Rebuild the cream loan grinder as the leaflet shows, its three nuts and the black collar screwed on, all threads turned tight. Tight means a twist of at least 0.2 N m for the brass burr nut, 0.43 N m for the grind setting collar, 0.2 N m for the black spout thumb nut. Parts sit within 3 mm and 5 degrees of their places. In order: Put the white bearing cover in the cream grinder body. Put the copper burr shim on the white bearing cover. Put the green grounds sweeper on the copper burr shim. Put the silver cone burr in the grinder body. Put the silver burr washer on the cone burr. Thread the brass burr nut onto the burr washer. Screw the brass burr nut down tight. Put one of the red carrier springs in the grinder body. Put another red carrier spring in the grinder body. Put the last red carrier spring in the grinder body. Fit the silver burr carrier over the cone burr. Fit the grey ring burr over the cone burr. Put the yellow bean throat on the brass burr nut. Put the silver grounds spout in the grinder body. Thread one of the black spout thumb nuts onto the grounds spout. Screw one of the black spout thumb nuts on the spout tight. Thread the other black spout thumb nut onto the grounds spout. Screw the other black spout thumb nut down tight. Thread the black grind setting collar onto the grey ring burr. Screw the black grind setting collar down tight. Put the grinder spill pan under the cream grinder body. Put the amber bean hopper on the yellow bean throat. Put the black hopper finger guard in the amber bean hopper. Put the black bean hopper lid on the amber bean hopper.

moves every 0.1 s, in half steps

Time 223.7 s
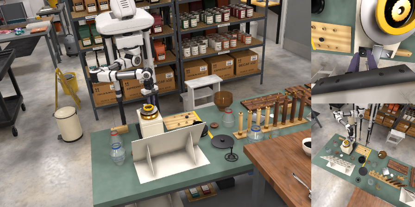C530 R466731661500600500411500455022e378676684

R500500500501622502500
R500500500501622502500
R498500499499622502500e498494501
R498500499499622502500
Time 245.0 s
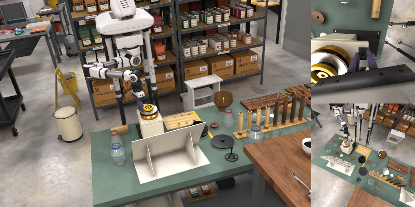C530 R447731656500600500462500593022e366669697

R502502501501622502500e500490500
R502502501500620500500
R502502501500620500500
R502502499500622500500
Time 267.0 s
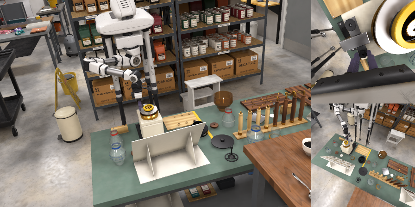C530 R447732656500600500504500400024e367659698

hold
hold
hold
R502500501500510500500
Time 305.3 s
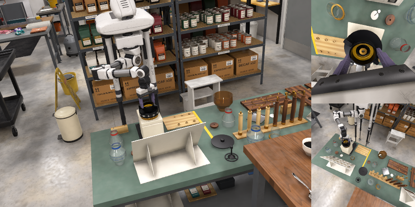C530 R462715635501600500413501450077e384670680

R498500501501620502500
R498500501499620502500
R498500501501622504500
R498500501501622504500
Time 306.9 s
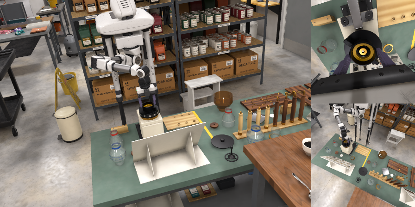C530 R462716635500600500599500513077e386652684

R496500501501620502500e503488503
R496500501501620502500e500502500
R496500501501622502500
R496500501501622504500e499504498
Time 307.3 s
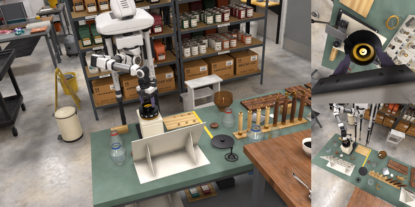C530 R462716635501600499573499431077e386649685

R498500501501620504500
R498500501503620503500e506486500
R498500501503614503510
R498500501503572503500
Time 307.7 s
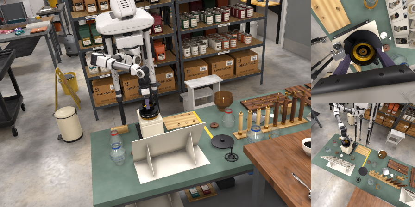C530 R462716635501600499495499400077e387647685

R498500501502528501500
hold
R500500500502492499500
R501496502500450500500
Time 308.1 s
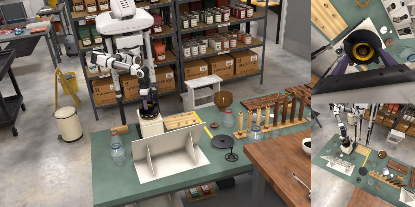C530 R462716635500600500484500401087e387646685

R500494500500408500500
R500496500500386500500
R500498500501382498500
R500500500501380498500e491536492
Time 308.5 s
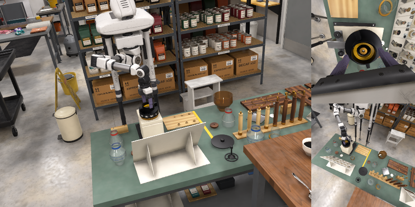C530 R462715635500600500556500417087e386651684

R500500500499382498500
R500502500499382498500
R500500500500382500500
R500500500500382500500
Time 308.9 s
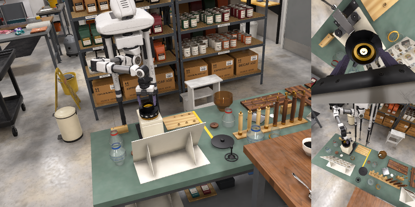C530 R462715635500600500599500489087e385657683

R502500499499380498500
R500500500499380498500
R500500500499382498500
R500504500499382498500
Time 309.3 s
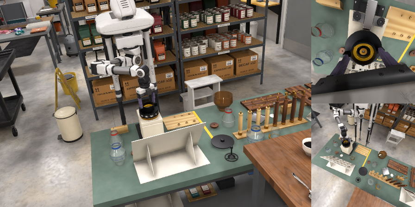C530 R462715635500600500573500569087e384662682

R500506500500390500460
R500506500500430500460
R500502500500472500460
Re499510498
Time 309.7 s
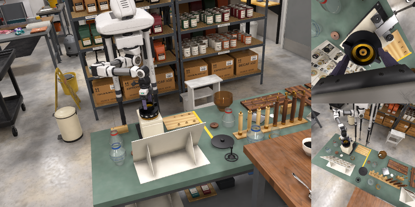C530 R462716635500600500528500596087e384665681

hold
R500500500500502500490
R500500500500502500490
R500500500500500500490
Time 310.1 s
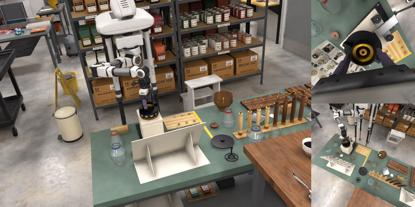C530 R462716635500600500528500596077e384666681

hold
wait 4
R500500500500548500500
R500500500500596500500
R500500500501616502500
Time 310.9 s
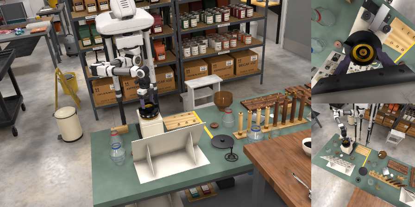C530 R462716635500600500566500575077e384664681

R500500500501616502500
R499500498501618502500
R499500498499618502500
R499500498499618502500
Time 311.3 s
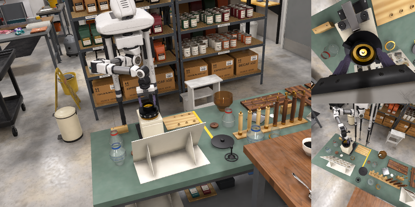C530 R462716635501600500600499499077e384659682

R498500499499610502500
R498500499499572502500
R498500499501530502500
hold
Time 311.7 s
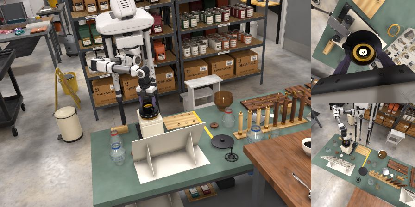C530 R462716635501600500592499460077e385656683

hold
R498500499501520502500
R498500499501532502500
R498500501501528502500
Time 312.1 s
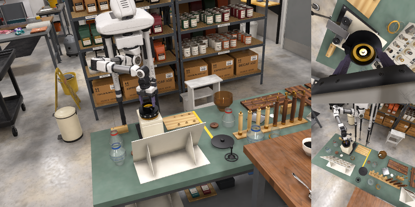C530 R462716635501600500586499449077e385655683

hold
hold
R496500499501506502510
hold
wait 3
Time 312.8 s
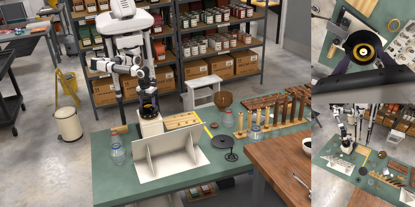C530 R462716635500600500585500447087e385655683

hold
R502498501
R502490501
R502478501500498500500
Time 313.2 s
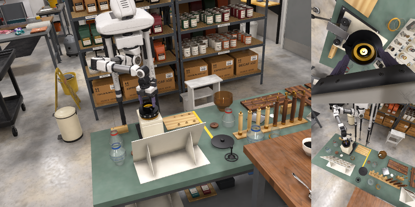C530 R462715635500600500584500446087e385654683

R513464502499486498500
R528458504501470498460e519496488
R555474508504442499460
R581496513506416498460
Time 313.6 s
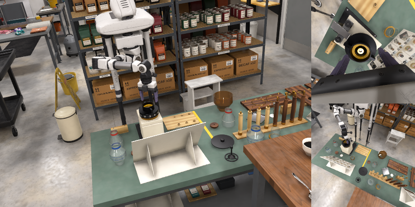C530 R468708636501600501594500466087e389654681

R597514516506402498500
R600520518506396500460
R602526519506392500460
R602530519506390500471
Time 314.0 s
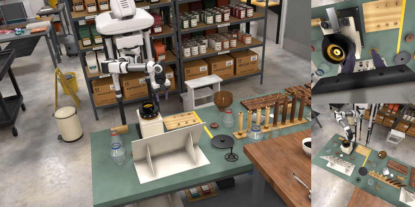C530 R489712640497600505592500540047e407659671

R601534517505392503500
R599534516503392503500
R601532515503392503500
R601532515501392504500
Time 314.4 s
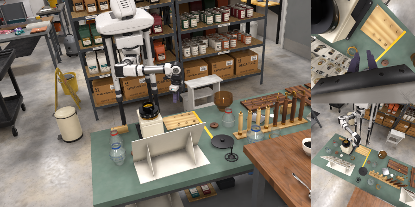C530 R510719643490599504536500593022e429664666

R601532515501392504500
R602534513499390504500
R602534513499390504500
R604532512497392505500
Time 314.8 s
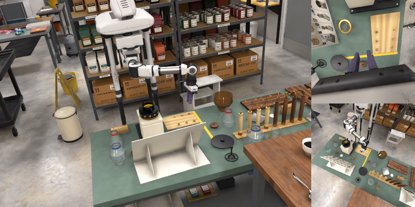C530 R532725646486599494458500591022e451668666

R604532512497392503500
R606532511496390501500
R606534511494390500500
R609532513494392500500
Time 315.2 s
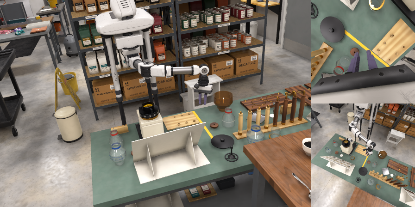C530 R554732649493598482406499534022e469671671

R609532513493392498500
R609532515495392497500
R605532516494394495500
R599530516496402495500
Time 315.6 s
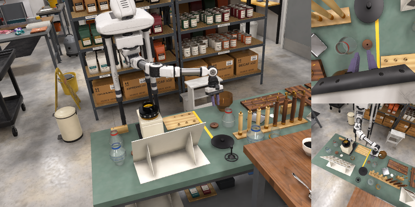C530 R577739653509597479409499458022e482676677

R576522510496426495500
R550514508499452496500
R523504501499476496500
hold
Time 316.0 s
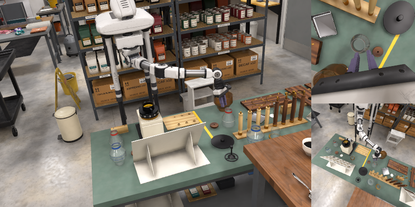C530 R589742655519597483433500426022e489680682

hold
R500500500
hold
B500503500
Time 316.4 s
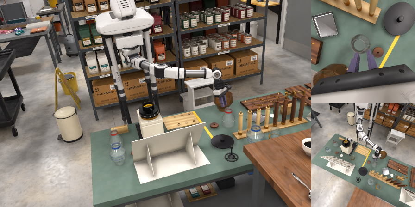C530 R589742654519597483433500426022e489680682

B499508500
B499514500
B498520500
B498526500
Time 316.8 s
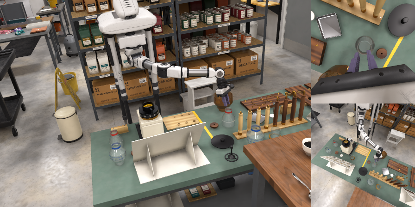C530 R595742656519597483433500426022e494680683

B497530500
B496534500
B496538500
B496541500
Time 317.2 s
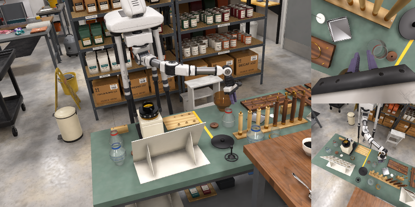C530 R609742661519597483433500426022e507680688

B496542501
B496542501
B496543500
B496542500
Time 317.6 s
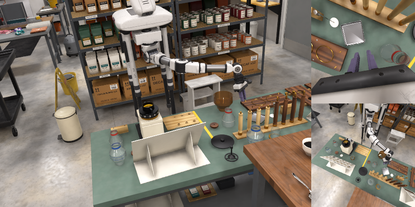C530 R627742667519597483433500426022e524680694

B496541500
B496538500
B496535500
B497530500
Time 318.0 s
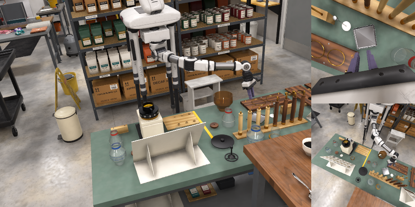C530 R642742672519597483433500426022e540680699

B497526500
B498521500
B498515500
B499509500
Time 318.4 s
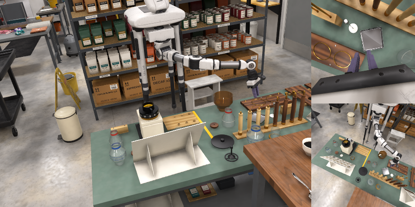C530 R650742675519597483433500426022e549680702

hold
hold
R500502500
R502512499
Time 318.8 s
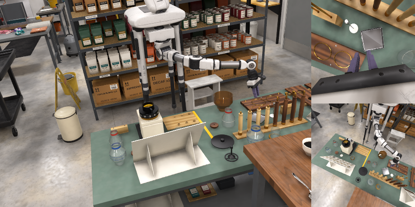C530 R650743675519597483433500426022e550680702

R504532499
R504564499
R506590498
R506602498
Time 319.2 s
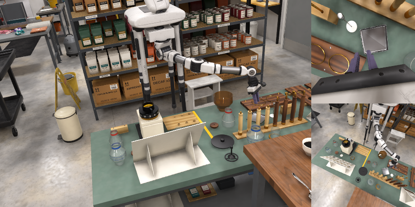C530 R651757675519597483433500426022e552686704

R506594498
R504568499
R504540499
R501516498
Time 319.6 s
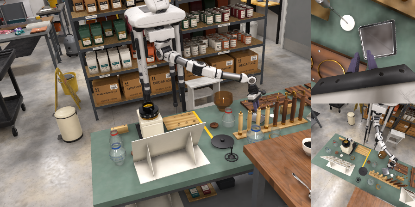C530 R652770674519597483433500426022e555694708

R500506500
hold
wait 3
R501498502
R502500501
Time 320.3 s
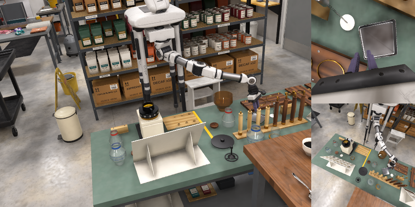C530 R652770674519597483433500426022e555695709

R502500501
hold
hold
hold
R499506498500502500500
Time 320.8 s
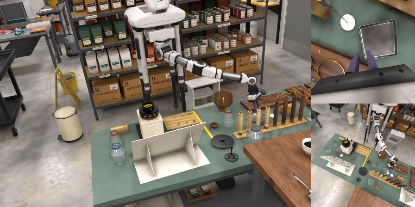C530 R652770674519597483433500426022e556695709

R501512498500504500500
R501520498500506500500
R503524497498506501500
R501524498
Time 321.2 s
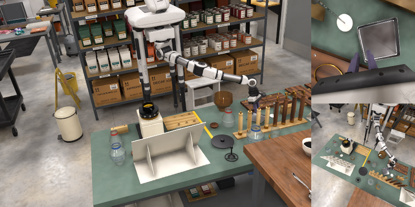C530 R653775674518596481430499429022e557697711

R500522500500502500500
R499516498
R502510499
hold
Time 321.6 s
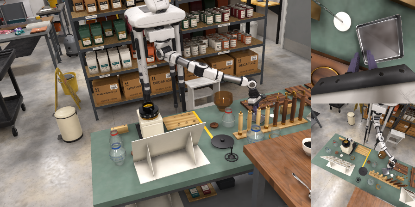C530 R653777673518597481429500429022e559699713

R501502502
R500502500500500500478
hold
hold
hold
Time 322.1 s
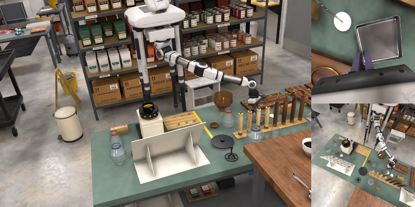C530 R653777674518597481429500429003e559699713

hold
hold
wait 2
R500492500
R498476501
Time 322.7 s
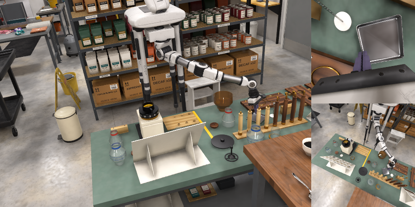C530 R653777674518597482429500429002e559699713

R491450499
R479430500500502500500
R461418502500504500500
R445414504500506500500
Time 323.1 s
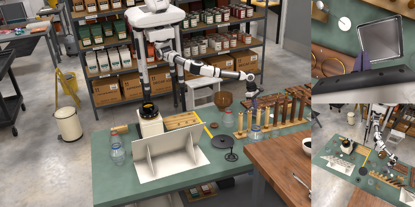C530 R647762674518596481428500430002e551691704

R432410504501506502500
R426410506501506502500
R423418507501508502500
R416432507502508499500
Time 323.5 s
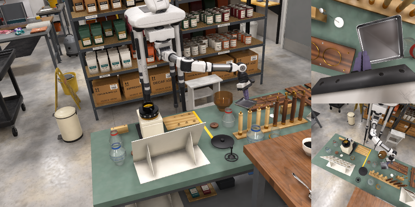C530 R631745675517596480425499434002e533679693

R406456508502510499500
R395480507501510502500e401484470
R390496509501512502500
R388502509500512500500
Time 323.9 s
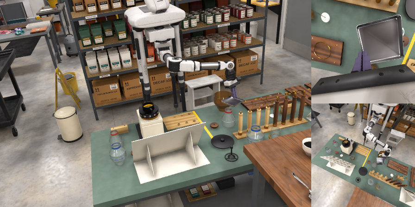C530 R609741677515596479420500440002e513674686

R385506508500512500500
R385506508501510502500
R386508510501510502500
R386508510500512500500
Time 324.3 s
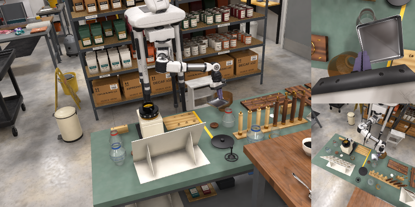C530 R585743679514596477415499447002e491671685

R386514510502512499500
R388520509502512499500e398502521
R390524509500512500500e399508527
R390526509501510502500e401508532
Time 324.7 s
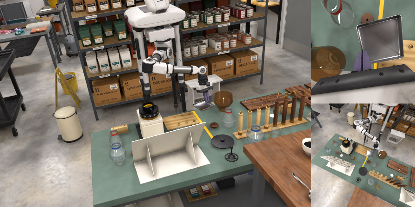C530 R561747681512596477411500454002e468671689

R390528509501510502500
R392530508500512500500
R392528508500512500500
R390528509500510500500
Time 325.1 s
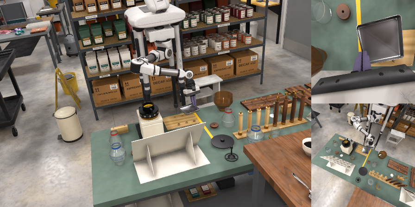C530 R538754682510597476408500461002e447672699

R390528511500510500500
R392528510501512502500e412504575
R392528508499512502500e421502577
R392530508498510501500
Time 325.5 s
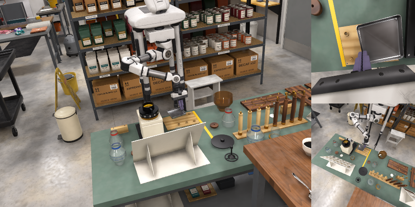C530 R514760684508596475405500469002e429673715

R390528509500510500500
R392530508501512502500
R395526505501510502500
R402524501500508500500e460492581
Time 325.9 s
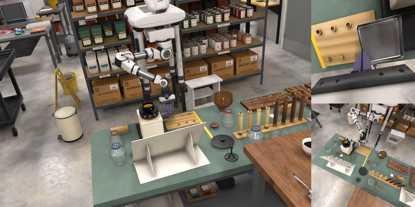C530 R492766685506597475403500475002e416670733

R412518492500506500500
R426514483498506501500
R435508474
R443506470
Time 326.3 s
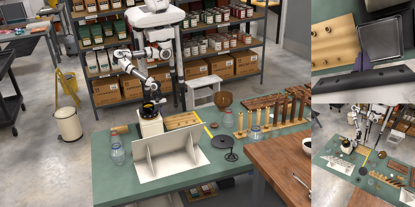C530 R476769681505596474402500479002e412667744

R444504469501500502500
R449506472
R462504478
R475502487
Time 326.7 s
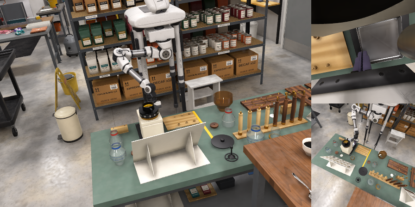C530 R467770676505597475402500478002e411665746

R488498493
hold
hold
hold
R500502500498498499500
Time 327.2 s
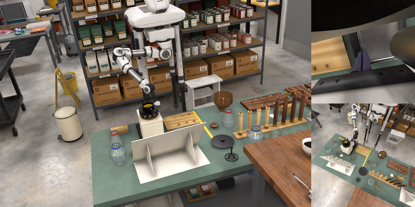C530 R466770676505597474402499478002e411664746

R502502499497498497500
R502504499496498493500
R502506499494498494500
R501508502494498495500
